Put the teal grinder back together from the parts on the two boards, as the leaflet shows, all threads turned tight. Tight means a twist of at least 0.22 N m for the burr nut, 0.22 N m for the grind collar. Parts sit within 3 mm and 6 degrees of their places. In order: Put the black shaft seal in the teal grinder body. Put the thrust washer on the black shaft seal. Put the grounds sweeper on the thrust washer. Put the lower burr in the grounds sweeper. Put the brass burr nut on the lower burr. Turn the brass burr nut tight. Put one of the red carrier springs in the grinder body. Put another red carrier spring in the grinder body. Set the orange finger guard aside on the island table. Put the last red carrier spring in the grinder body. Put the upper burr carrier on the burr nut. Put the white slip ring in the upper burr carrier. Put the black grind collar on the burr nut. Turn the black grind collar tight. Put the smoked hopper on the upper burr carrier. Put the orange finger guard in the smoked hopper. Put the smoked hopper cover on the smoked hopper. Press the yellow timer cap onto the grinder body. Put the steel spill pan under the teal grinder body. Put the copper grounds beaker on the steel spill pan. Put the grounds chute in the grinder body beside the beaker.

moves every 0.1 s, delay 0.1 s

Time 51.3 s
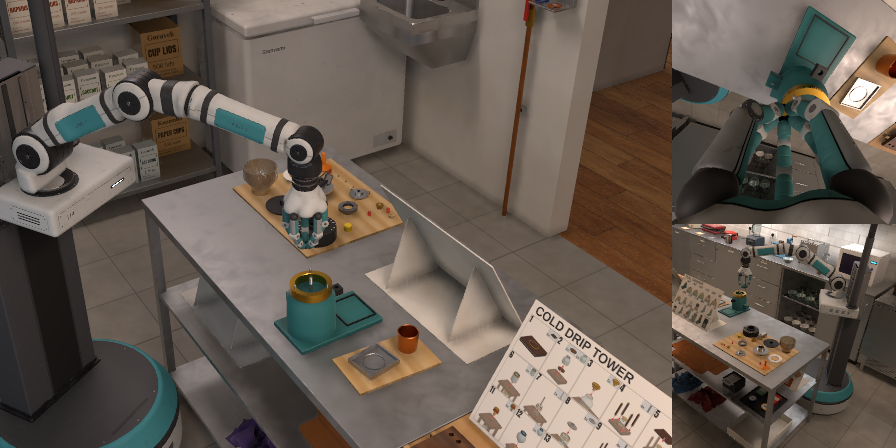C533 R487785669500600500507500400011t500487647i514496647m509511648r492512648l486495648e391708704

B519490500
B513492500
B508495500
hold
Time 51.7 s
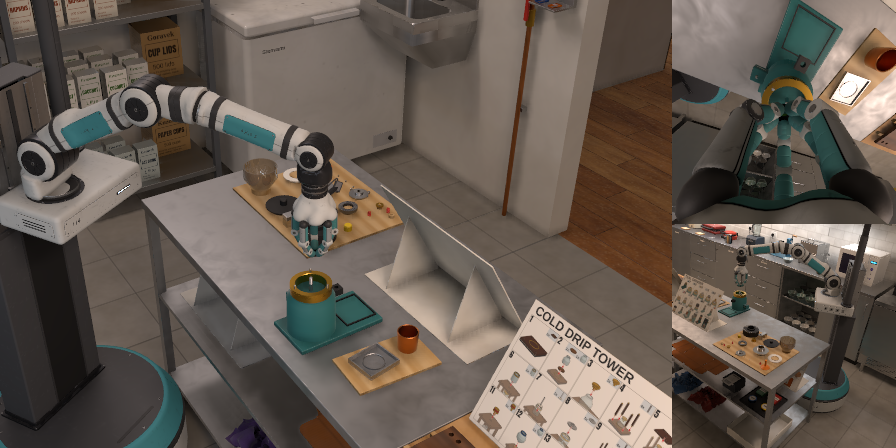C533 R492785662500600500507500400011t500487647i514496647m509511648r492512648l486495648e396708696

hold
hold
hold
hold
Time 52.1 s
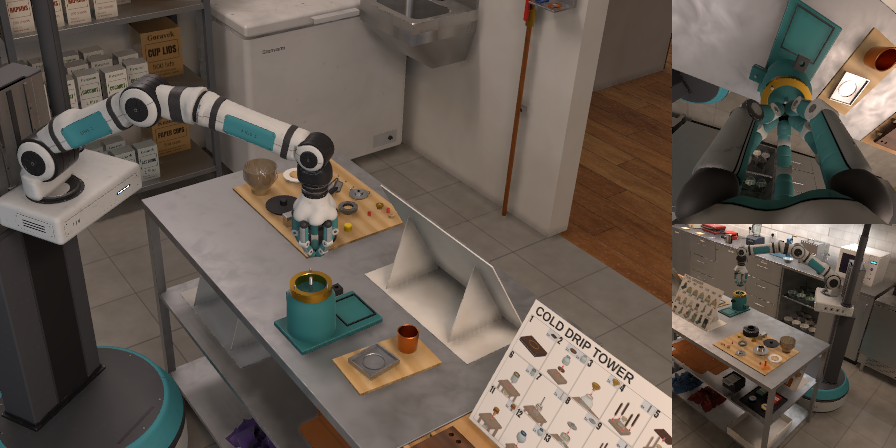C533 R492785662500600500507500400011t500487647i514496647m509511648r492512648l486495648e397708695

hold
hold
R496504496
R494510491
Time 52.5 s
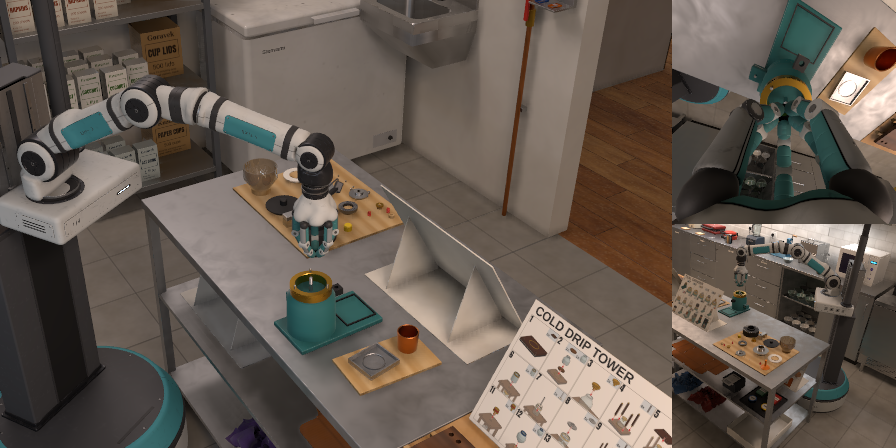C533 R492785661500600500507500400011t500487647i514496647m509511648r492512648l486495648e397708695

R493518486500501500500
R492522485
R494519490500501499500
R497512497
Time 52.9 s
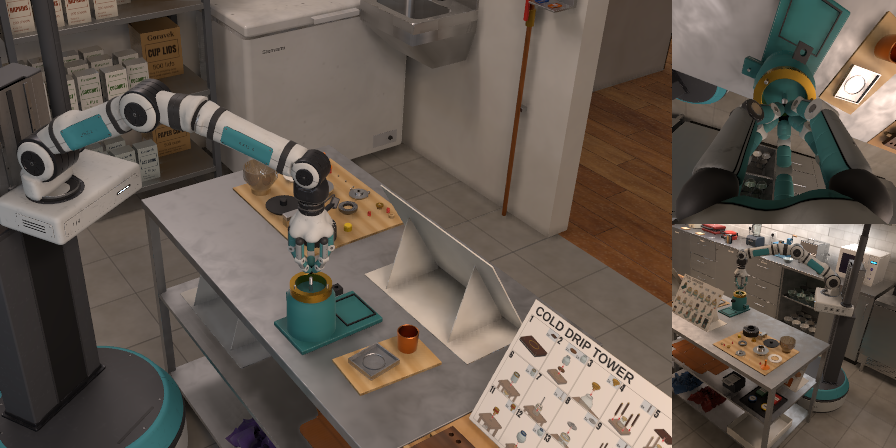C533 R490794656500600500506500400011t500487647i514496647m509511648r492512648l486495648e397710693

R498506500
hold
hold
hold
R499502500
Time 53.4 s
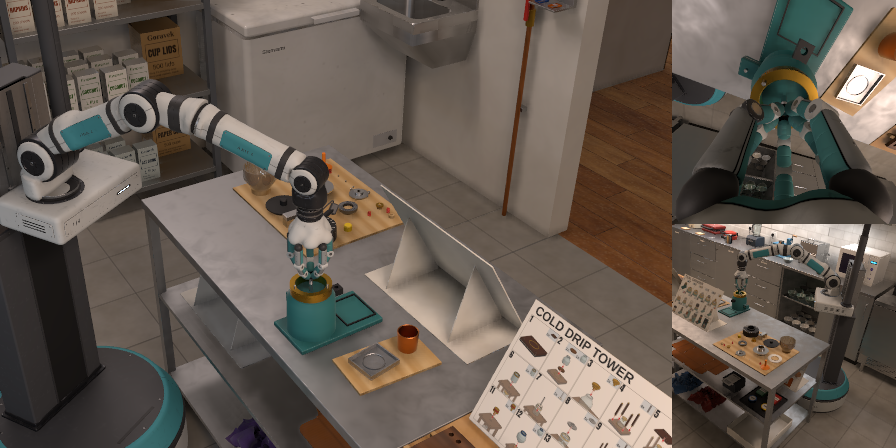C533 R490796656500600500506500400011t500487647i514496647m509511648r492512648l486495648e397710692

R499504500
R499505500
R499503500
hold
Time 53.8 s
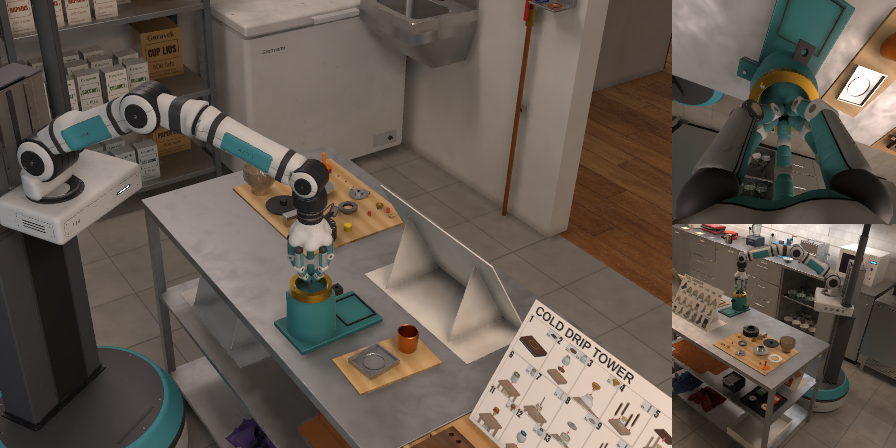C533 R490798656500600500506500400011t500487647i514496647m509511648r492512648l486495648e397711692

hold
hold
R498504499500500501500
R498509499
R499511500
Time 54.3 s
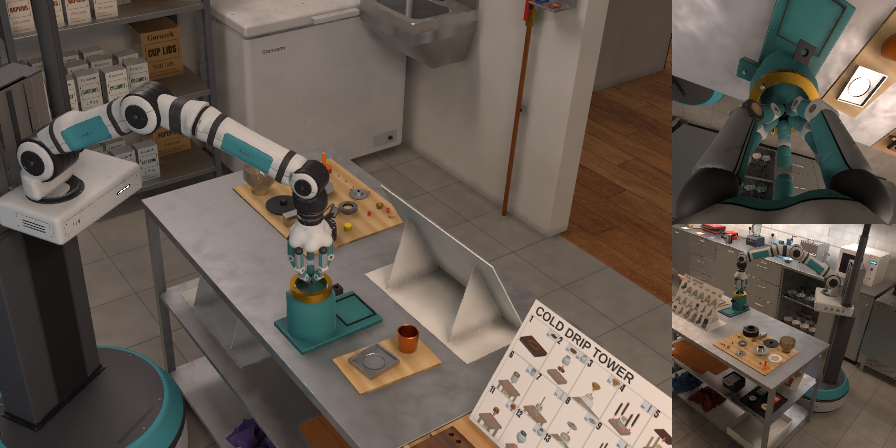C533 R490799656500600500506500400011t500487647i514496647m509511648r492512648l486495648e398711692

R499510500
R498508500
R498505500i486504492
R499502500t500507496i490503494m493492494r506491494l510504494
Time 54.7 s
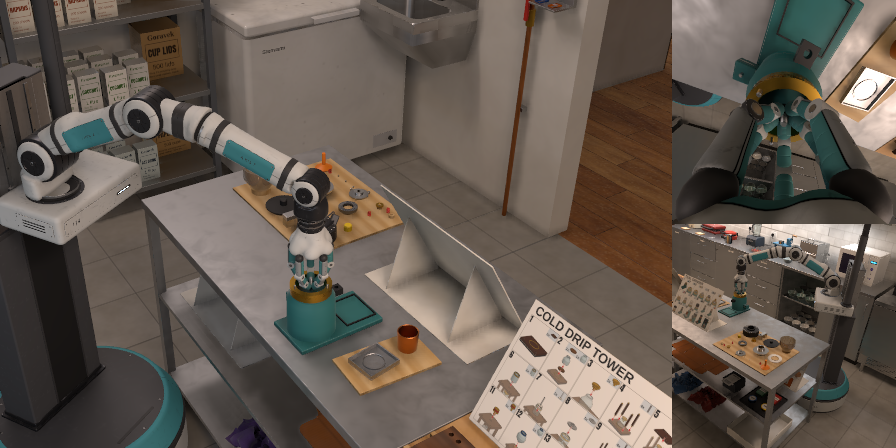C533 R490804656499600500506500400011t500487647i514496647m509511648r492512648l486495648e399713692

Rt500500498i497501497m498498497r501498497l503501497
Rt500496499i502499499m502503499r498502499l498500499
Rt500495500i503499499m502503499r498503499l497499499
Rt500495501i503499500m502504500r498503500
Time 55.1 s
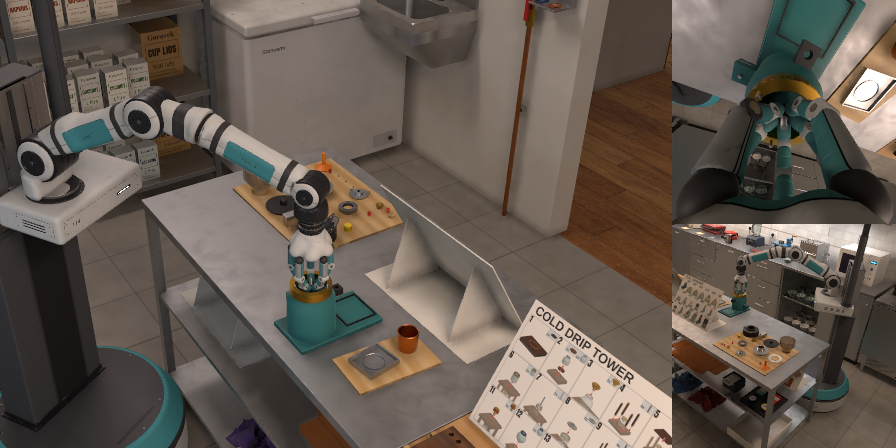C533 R490805656499600500506500400013t500486646i515496647m509512647r491512647l485495647e399714692

Rm501502500
Rt500499500r499501500
hold
hold
R498493499
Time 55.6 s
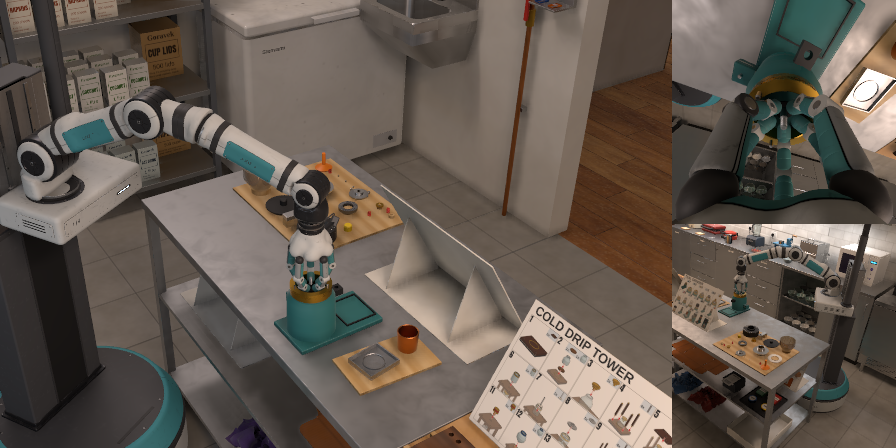C533 R490805656499600500506500400021t500482647i518495646m510515646r489515647l482494646e399714692

R498487499
R498480500
R498476499t500498500i502499500m502502500r499501500l498500500
R494475491500502500500t500495500i505498500m504505500r497504500l495499500
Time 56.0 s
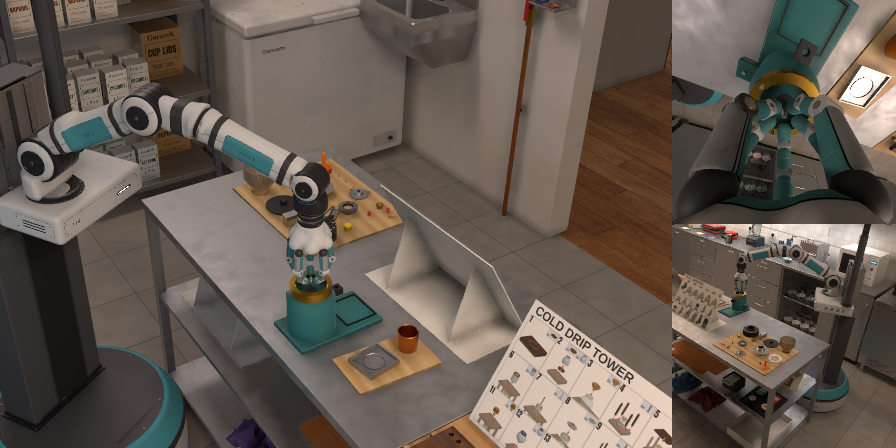C533 R490799656500600500506500400021t500481647i518495646m510515646r489515646l482494646e398712692

R487477481500504500500t500491500i508497500m505507500r495507500l492497500
R479481467500508500500t500490500i510497500m506509500r494509500l490497500
R473484456500512500500t500491500i509497500m505508500r494508500l491497500
R468488449500515500500
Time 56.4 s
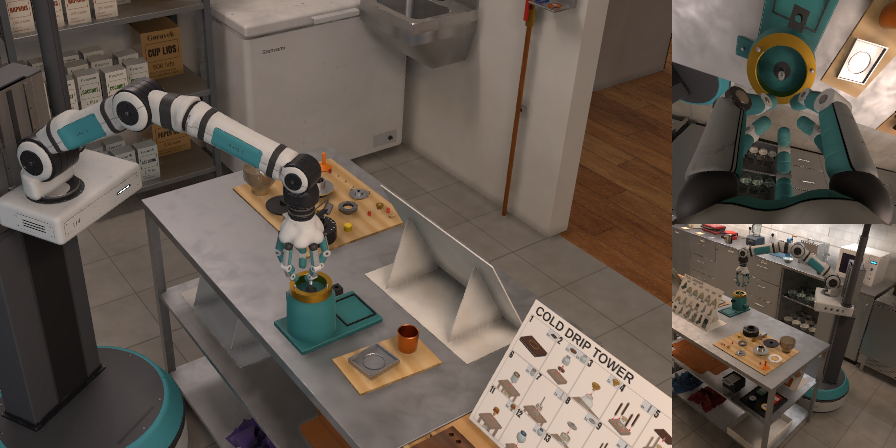C533 R484790645500600500497500400039t500472647i526492646m516522646r484522646l474492646e394708689

R466491447500517500500
R466492446500518500500
R467494447499517500500
R469496451499514500500
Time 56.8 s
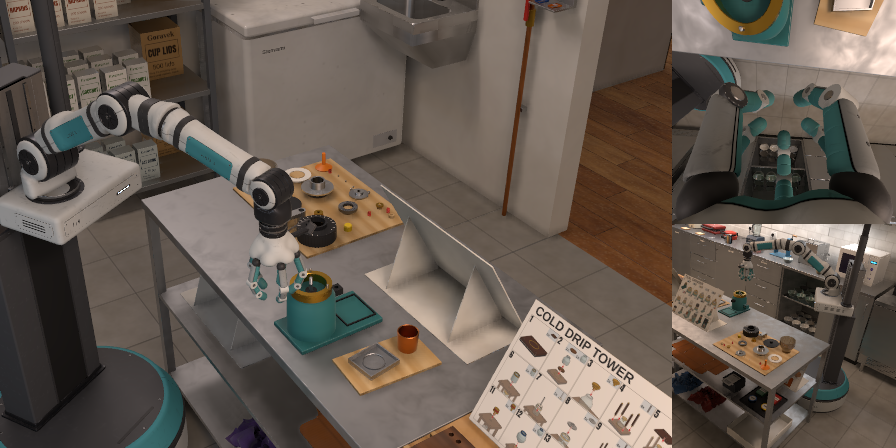C533 R470786622500600500471500404048t500468647i530490646m518526646r481526646l470490646e387706680

R473496457500511500500
R478496466500508500500
R483497473499505500500
R488497482499503500500
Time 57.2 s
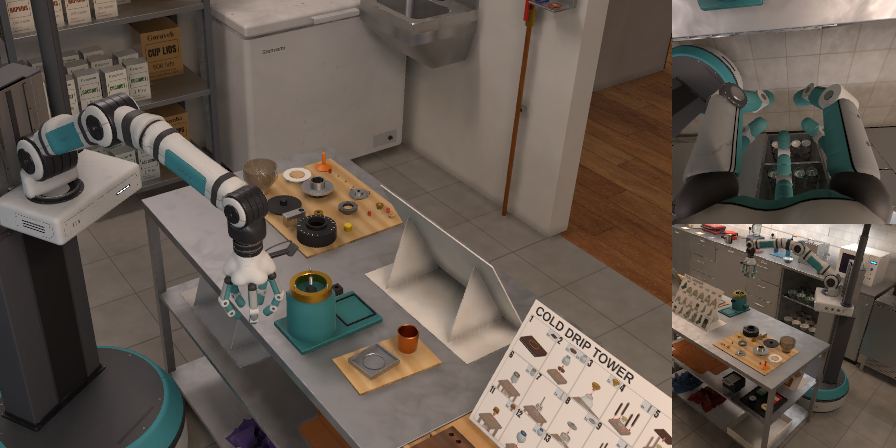C533 R459785604500600500457500410048t500468647i530490646m518526646r481526646l470490646e383708671

R492497490
R496498496
hold
R499499501
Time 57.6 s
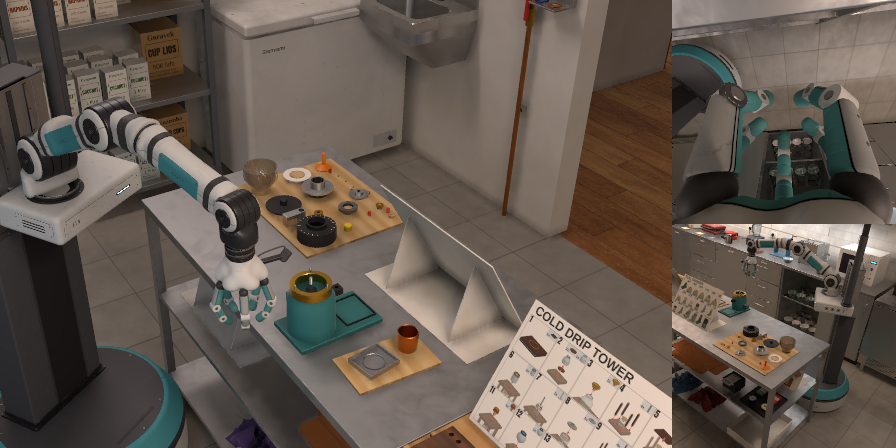C533 R457784600500600500455500411048t500468647i530490646m518526646r481526646l470490646e382710669

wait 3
R499499501
R500499502
hold
hold
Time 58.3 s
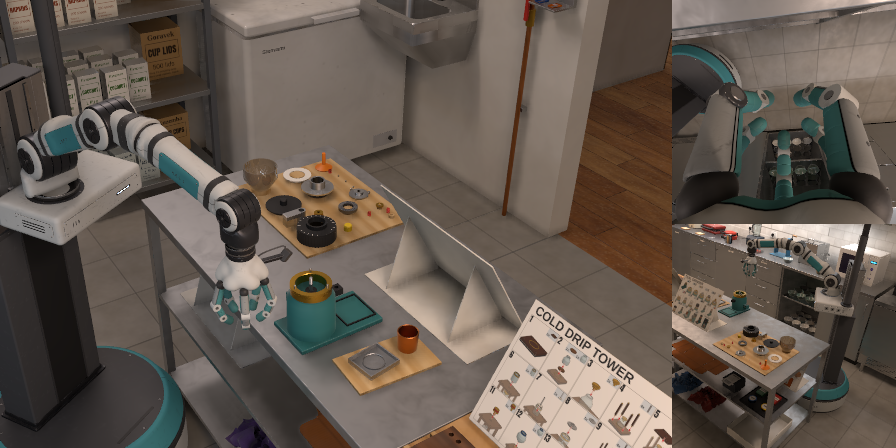C533 R457784600500600500455500411048t500468647i530490646m518526646r481526646l470490646e382709669

hold
B498501500
B493504500
R498498501500501500500 B487508501
B479512501
